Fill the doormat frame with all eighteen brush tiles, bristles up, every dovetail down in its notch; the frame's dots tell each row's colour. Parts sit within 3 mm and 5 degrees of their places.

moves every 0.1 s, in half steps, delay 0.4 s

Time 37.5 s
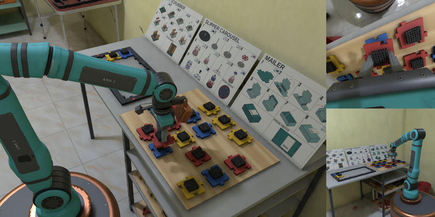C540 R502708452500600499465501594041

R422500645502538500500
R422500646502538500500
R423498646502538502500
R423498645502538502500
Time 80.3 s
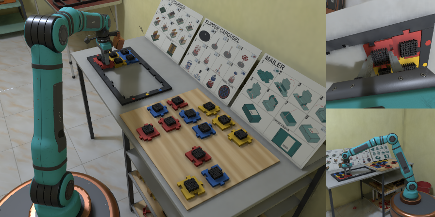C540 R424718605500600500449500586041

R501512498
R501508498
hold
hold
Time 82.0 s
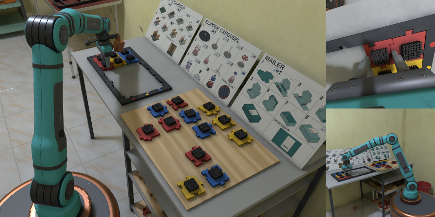C540 R424722605500600500449500586058

R592456403
R606472386
R613486378500502500500
R617494376
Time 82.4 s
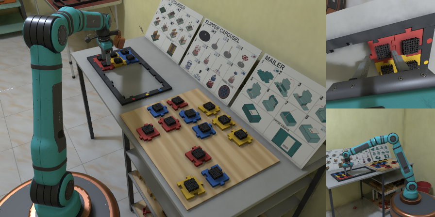C540 R425716604500600500449500586058

R616496376
R618498376
R618498374
R618498374499502497500
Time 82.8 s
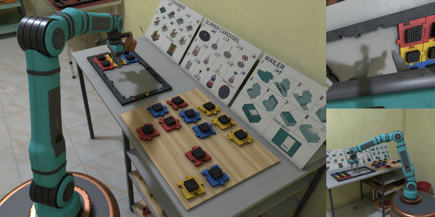C540 R445710583500600501450499587058

R618498374
R617498376
R618498376
R619498374498502499500
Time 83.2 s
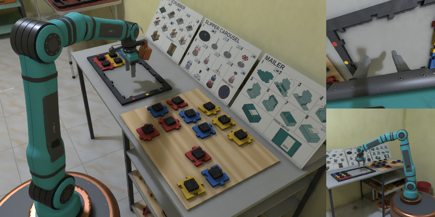C540 R462710565499600501450499587058

R619498374
R618498374
R617498375
R618498376
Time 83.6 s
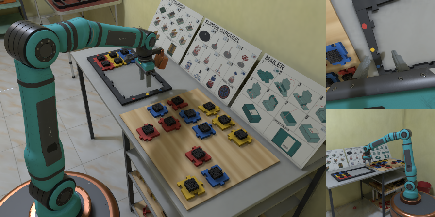C540 R482710544500600501451499587058

R618498376
R618498376
R618498376498502499500
R617498377
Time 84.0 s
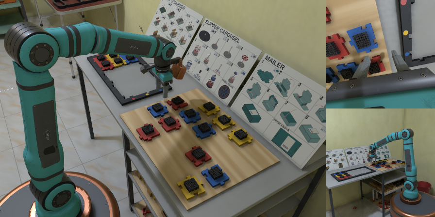C540 R503710523499600501452499588058

R612500383
R601502393
R586504408497502496500
R573506423
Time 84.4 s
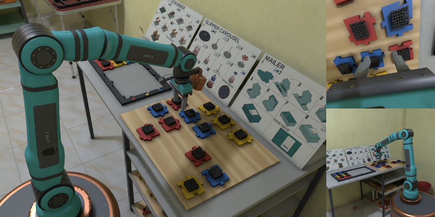C540 R525710499499600501452499588058

R556512441
R540514458
R521512477
hold
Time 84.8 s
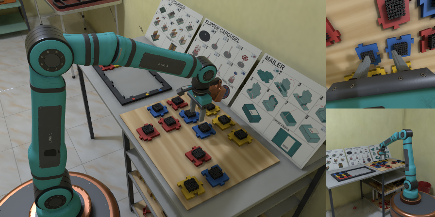C540 R542711482499600501453499588058

R501500498
hold
hold
hold
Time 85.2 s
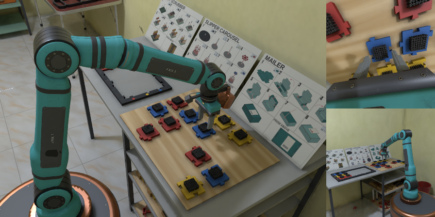C540 R549713475500600500453500588058

hold
R496498503
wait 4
R497516501
R497534501
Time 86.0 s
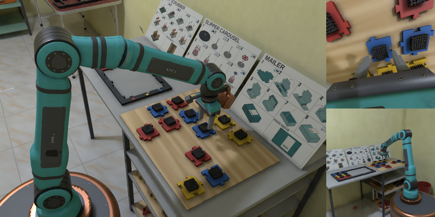C540 R549713475500600500453500588058

R497542501
R498534499
R496518498
R496508498
hold
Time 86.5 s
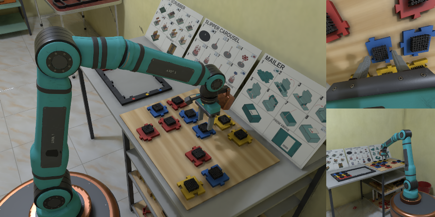C540 R549716475500600500453500588058

R497498501500498500460
R499496502500498500460
R499496502500500500460
R497498501500500500490
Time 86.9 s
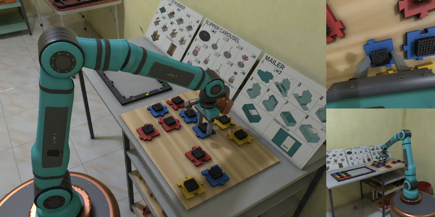C540 R549721475500600500453500588058

R498498499500500500490
R498498499500500500490
hold
hold
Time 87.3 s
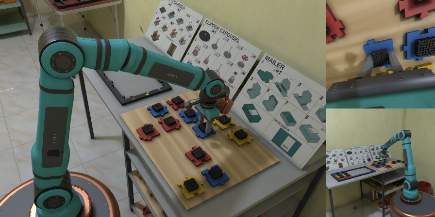C540 R549721475500600500453500588041

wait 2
R496474503
R491450509500498500500
R473430538500492500500
R453430570500484500500
R432446607500474500500
R419466626500464500500
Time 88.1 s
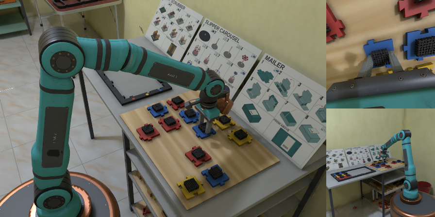C540 R549721475500600500453500588041

R410484637502454501500
R410492639502448501500
R408498642502446501500
R410498641501444501500
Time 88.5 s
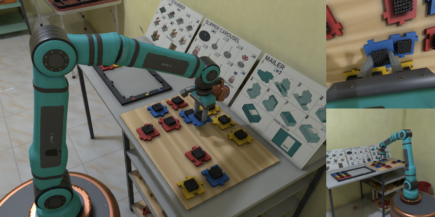C540 R543710485500600500446501584041

R408500641501444502500
R408498642501444502500
R409498642503444501500
R408498642503444501500
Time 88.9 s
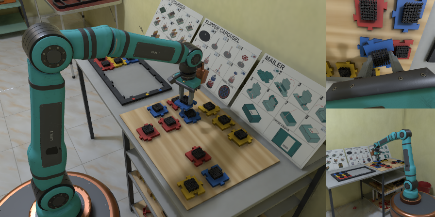C540 R528708509500600499425501566041

R411498642503444501500
R410500641501444502500
R410498643500442502500
R408498642502442500500
